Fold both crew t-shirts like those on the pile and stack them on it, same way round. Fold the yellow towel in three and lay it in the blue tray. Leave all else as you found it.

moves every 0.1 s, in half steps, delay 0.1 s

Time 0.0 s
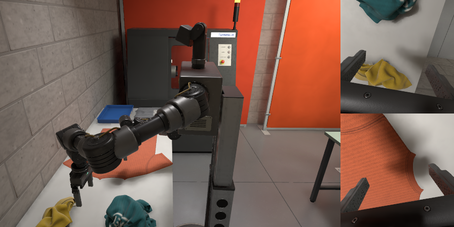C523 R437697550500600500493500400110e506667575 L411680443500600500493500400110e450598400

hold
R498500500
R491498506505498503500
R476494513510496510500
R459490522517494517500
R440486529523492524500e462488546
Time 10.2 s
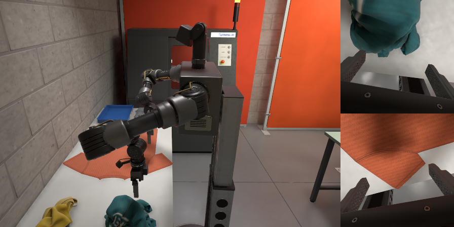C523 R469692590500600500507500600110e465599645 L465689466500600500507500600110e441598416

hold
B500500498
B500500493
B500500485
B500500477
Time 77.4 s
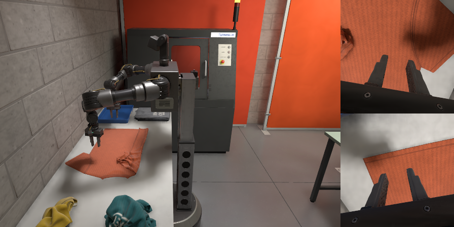C523 R380705706500600500600500500035e407612754 L376706587500600500401500517035e397606538

R502542500e500542500 L500540500e500542500
R502540500e500540500 L500538500e500540500
R500538500e500538500 L500538500e500538500
R500538500e500538500 L502540500e500538500
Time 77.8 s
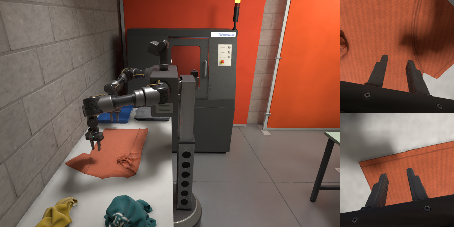C523 R380713706500600500600500500035e407619754 L375713587500600500401500517035e397614538

R500532500e500536502 L500532500e500534498
R500520500e500526502 L500520500e500524498
hold
hold
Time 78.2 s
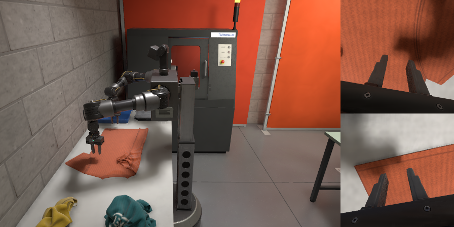C523 R380720706500600500600500500035e407626754 L375720587500600500401500517035e397621538

hold
hold
hold
R494500501 L490500502500502500500
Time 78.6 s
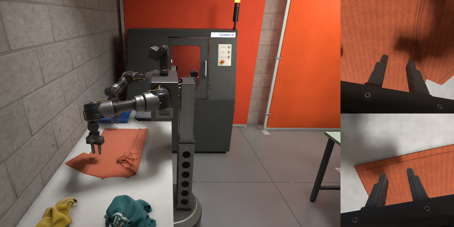C523 R380719706500600500600500500035e407626754 L375720587500600500401500517035e397621538

R488500500 L480500504500504500500
R480500500 L469500508500508500500
R474504501 L459504510500510500500
R470506502 L452506513500512500500
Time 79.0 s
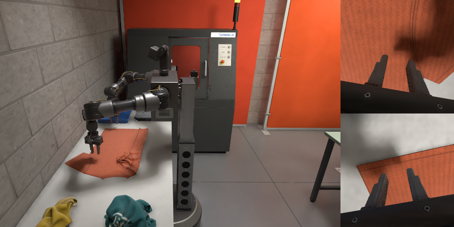C523 R378720706500600500600500499035e406626753 L372720587500600500402500519035e397621540

R468508502 L447508512500512500500
R469508500 L447508512500512500500
R469508500 L447508510500512502500
R471510499 L449510510500514502500
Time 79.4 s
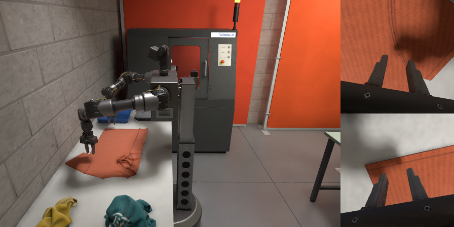C523 R372721706500600500600500499035e405627750 L363721590501600500404501527035e395622547

R472512501 L449512508500514500500
R474514503 L450514507498512500500
R476514500 L450514507498512502500
R476516502 L450516505500512502500
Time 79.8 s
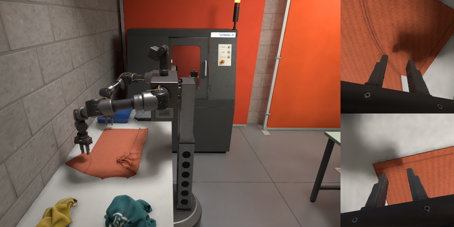C523 R367723706501600500600499500035e403628747 L353723591501600500406501535035e393624556

R476516500 L448516506500512500500
R476520500 L448520504500512500500
R476522500 L448522504500512500500
R482526503 L454526503500510502500e510550588
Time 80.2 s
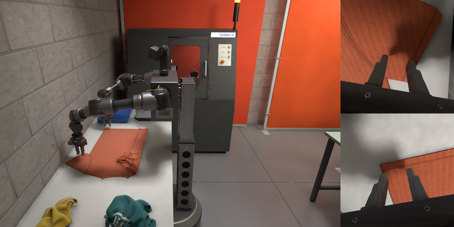C523 R362726706501600500600499500035e401630744 L343726592501600500410501543035e393628569

R488526500 L466526502498510502500e517554580
R496526501 L480526500498506502500e518548554
R498522498 L490522500
R500514500500498502500 L496516501
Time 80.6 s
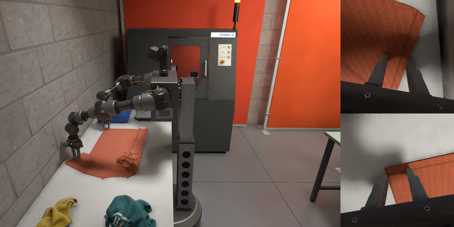C523 R360731707501600500600499499035e400633741 L336731593501600500413501548035e395638584

R500506498
hold
hold
hold
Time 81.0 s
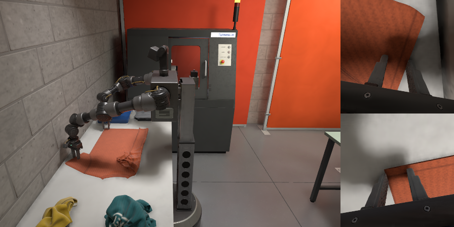C523 R359733707500600500600500500035e400634740 L336733593500600500412500548035e397641586

R500500500
L500500498
hold
L500500498
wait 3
L500502500
R500502500 L500504500
R500504500 L500508500
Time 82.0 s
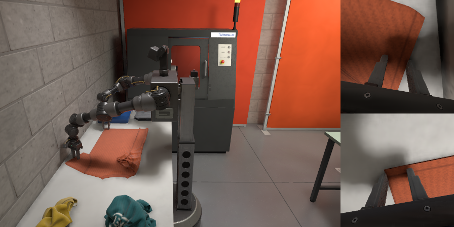C523 R359733707500600500600500500035e400634740 L336733593500600500412500548035e397641586

L500508500
R500504500 L500510500
R500504500
L500508500
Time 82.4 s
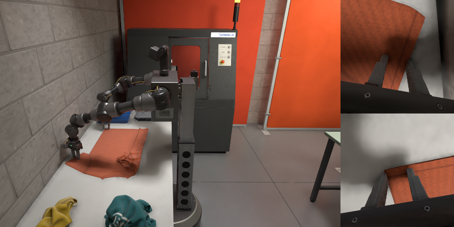C523 R360734707500600500600500500035e400635740 L336734593500600500412500548035e397642587

R500506500
hold
hold
R500506500500500500490 L502508500500500500490
R504506499500500500490 L506508497500500500490
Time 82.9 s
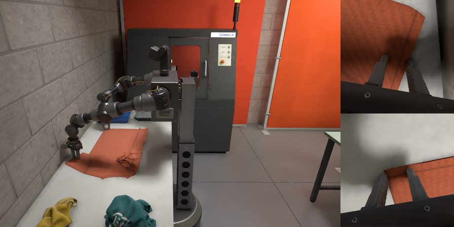C523 R360734707500600500600500500035e400635740 L336734593500600500412500548035e397642587

R510506500500500500490 L511508494500500500490
R512506500500500500490 L515508491500500498490
R516506499500500500490 L517508491500500498490
R510506500500500500492 L511508494500500498493
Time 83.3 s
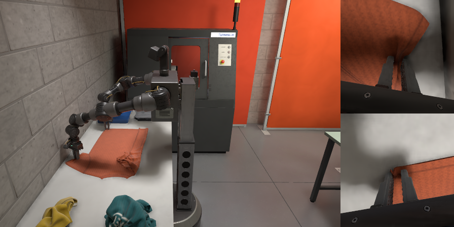C523 R361734707500600500600500500015e401635741 L337734592500600500412500548014e396640584

R506506501500500498492 L507508497500500498493
hold
hold
hold
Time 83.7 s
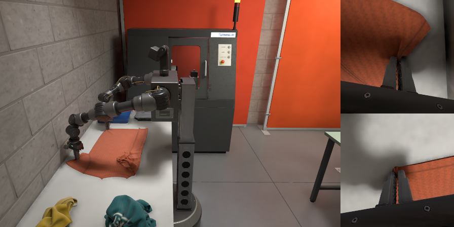C523 R363734707500600500600500500005e401635742 L338734591500600500412500548006e395639581

R500500502500500502500 L504496499500498500500
R500492502 L506482499500496500500
R502484502 L508460499500492500500
R506474499499500504500 L512442500500490500500
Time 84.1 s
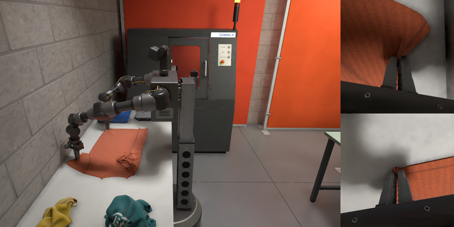C523 R363733707500600500600500500005e402635743 L338732591500600500411500547005e395637579

R510470500 L520432500500488502500
R514468499499500506500 L527430501500488502500
R516470499501500504495 L535432500500486502500
R520472500501500506500 L541434500500486502500
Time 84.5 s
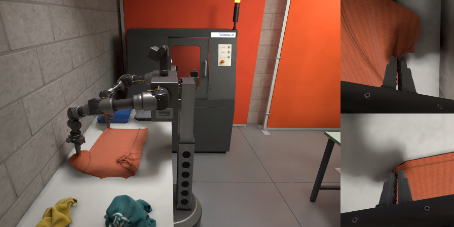C523 R365728707496600500600504500005e403632746 L342719591498600500408498540005e392626566

R523474502499500506500 L549440499500486502500
R526476499499500506500 L553444500502488502500
R527478501499500506500e509494517 L559448499502488502500e510456443
R528480499499500506500e512488522 L561452501500488502500e509448451
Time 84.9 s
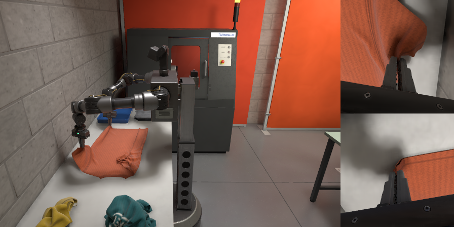C523 R369723707493600500600507500002e406629752 L351708591496600500405496531005e393617552

R531482500500502508500 L565460500500488502500e512452457
R533486500500500508500 L567466502500488502495e513466459
R535488502500500508500 L569470501500488502500e512462467
R535488500500500508500 L573472500500486502500e513460469
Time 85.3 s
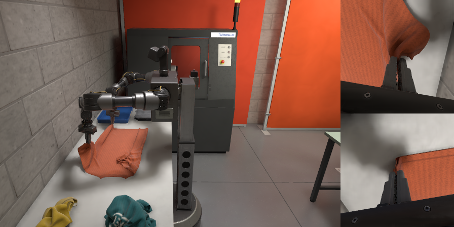C523 R375720707487599500599513500002e409628756 L363700591493600500403494524005e396609543

R536492499501500508500 L575478498502486502500e513472471
R536494499501500508500 L577484498502488502500e512482475
R536496499500500508500 L575490500501488504500e508496478
R537500501500500508500 L577498500501488504500e505500485
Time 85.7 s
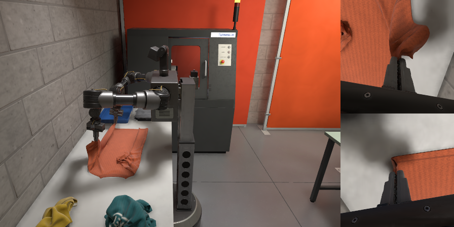C523 R381718707482598500598518500002e411627760 L377696591491600500402491515003e398603538

R537502501500500508500 L576502502501488504500e502498491
R537504501500500510500 L575506500501488504500e500480508
R536506499500500510500 L575510500501488504500e497482515
R535508500500500510500 L575514500503486504500e495494517
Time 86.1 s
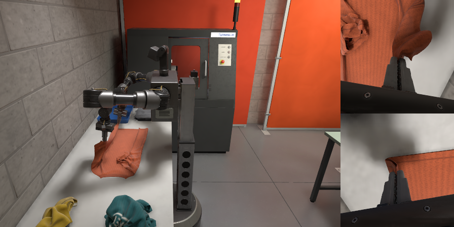C523 R388718707476597500597524500002e414628763 L392697591488599500401488507003e399602536

R535512500500500512500 L573520500503486504500
R533514500500500512500 L571528499503486504500
R533516500500500512500 L567538500501486504500
R531520500500500512500 L563542500501486506500
